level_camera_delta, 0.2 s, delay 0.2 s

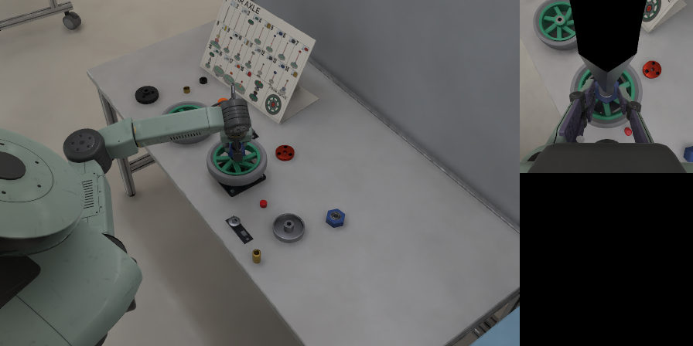R -72 1175 1162, -4 87 50, 100 0 8, 37. Base. Camera 1334, 0 75 66, 100 0 0

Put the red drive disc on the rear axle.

R548475471500499500537
